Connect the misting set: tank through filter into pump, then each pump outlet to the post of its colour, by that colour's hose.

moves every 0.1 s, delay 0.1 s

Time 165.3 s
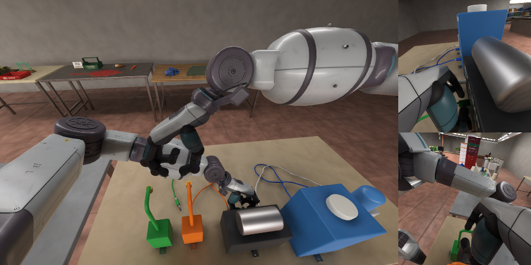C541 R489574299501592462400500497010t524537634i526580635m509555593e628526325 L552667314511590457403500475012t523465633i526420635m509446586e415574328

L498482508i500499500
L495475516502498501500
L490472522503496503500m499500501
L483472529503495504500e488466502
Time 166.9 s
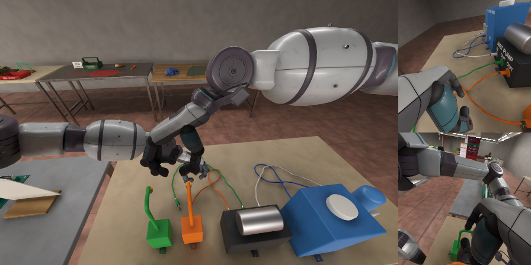C541 R489574299501592462400500497010t524537634i526580635m509555593e628526325 L497658346508594466409493459013t524466633i526418635m509446593e375559309

L456512479500491496500e460506458
L462516472499491495500e464509458
L470518474499492495500
L481517483499495497500
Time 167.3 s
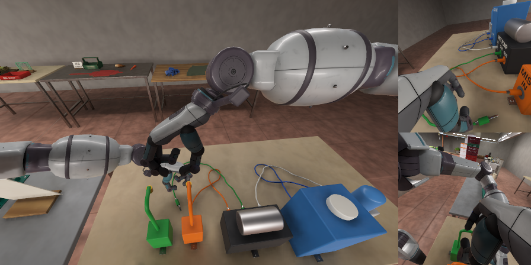C541 R489575299501592462400500497010t524537634i526580635m509555593e628526325 L479664338517593467414498449013t524466633i526418635m509446593e359562292

L490517491499497499500
L497511497
L499504500500500500500
hold
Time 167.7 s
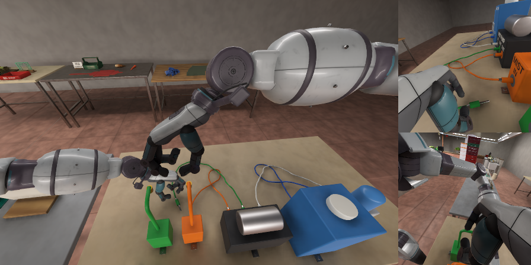C541 R489574299501592462400500497010t524537634i526580635m509555593e628526325 L474670333522592468417500444013t524466633i526418635m509446593e354566285

hold
hold
hold
L505504496
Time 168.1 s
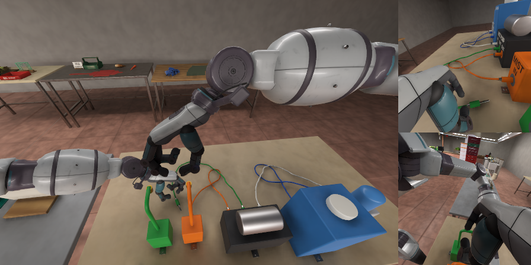C541 R489574299501592462400500497010t524537634i526580635m509555593e628526325 L473670333522592468417500444013t524466633i526418635m509446593e354567285

L509508491
L511513488
L510515490e506505507
L506514493e505505506
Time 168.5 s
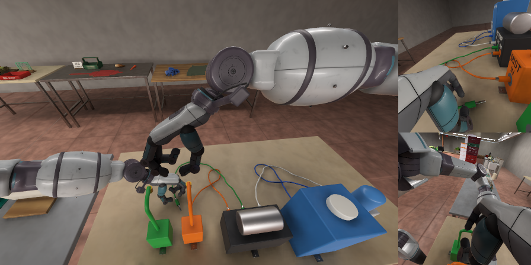C541 R489575299501592462400500497010t524537634i526580635m509555593e628526325 L476673330522592468417500444013t524466633i526418635m509446593e356568286

L501511498t500499500i500502500e503505503
L499509500t500495500i500505500e502505500
L500505500e501503500
L500504500i501505501e501502500
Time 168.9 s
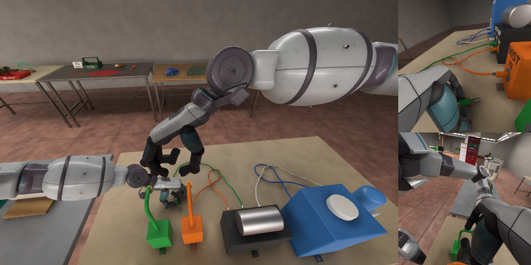C541 R489574299501592462400500497010t524537634i526580635m509555593e628526325 L478678328522592468417500445011t524464633i526420635m509446593e357570287

Li501505500e500502500
hold
Lt499499501i500505500
Lt500497501i500501500
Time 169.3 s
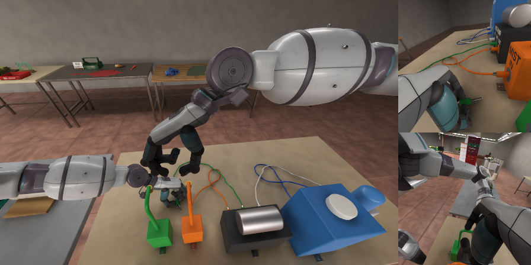C541 R489575299501592462400500497010t524537634i526580635m509555593e628526325 L478679329521592468417500444004t525461632i527427635m509446593e357570288

Lt500499500i500501499
Lt500494498i501506497m500500497
Lt500490496i502511495m500501496
Lt500489495i502511494
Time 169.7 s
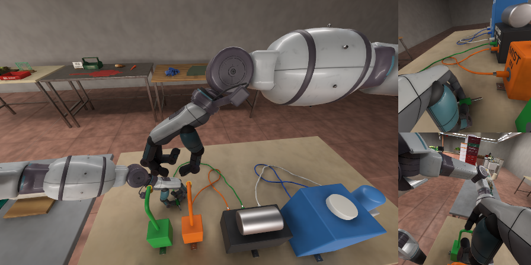C541 R489575299501592462400500497010t524537634i526580635m509555593e628526325 L478679329521592468417500444003t525460632i527428634m509446592e357570288

L500501499t500487496i502512495m500500496
L500499499m500500496
Lm500500496
Lt501488495i502512494m500500496
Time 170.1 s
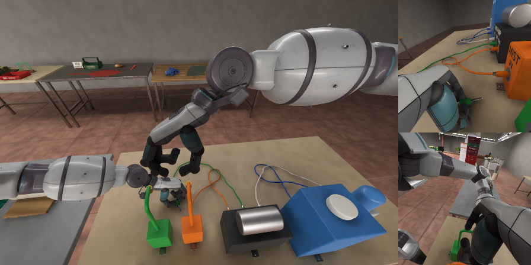C541 R489574299501592462400500497010t524537634i526580635m509555593e628526325 L478678328521592468417500444000t524459632i527429635m509446587e357570288

Lt501492496i502509495m500500496
Lt501496498i501505497m500500496
Lm500500496
Lm500499497
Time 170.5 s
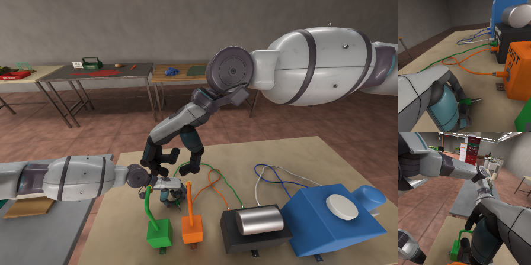C541 R489574299501592462400500497010t524537634i526580635m509555593e628526325 L478678328521592468417500444001t524459632i527429635m509446582e357570287

Li501505498
hold
L500499500m500498499
L500493500500501500500t500496499i500504498
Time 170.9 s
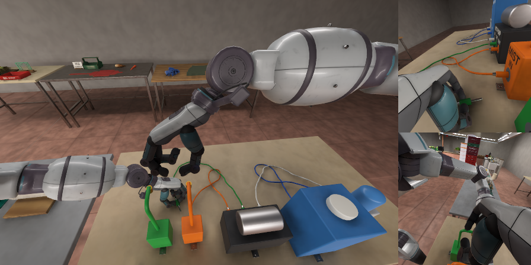C541 R489574299501592462400500497010t524537634i526580635m509555593e628526325 L478678328522592468417500444002t525459632i527429635m509445579e357570287

L498485500500502500500
L493481498500505500500t500497499i500503498
L487480497500509499500
L481481495499514499500m500501501e492497489
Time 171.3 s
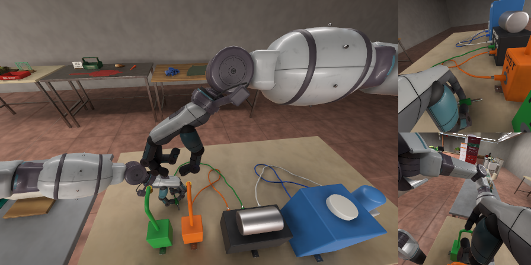C541 R489574299501592462400500497010t524537634i526580635m509555593e628526325 L476673328520592467415500448003t524460633i527429635m509444578e355568285

L477485493499517500500t501496498i501504498
L479491490499516500500t501495498i501505498
L483497487498514500500
L491502485499509500500t501494498i501506498
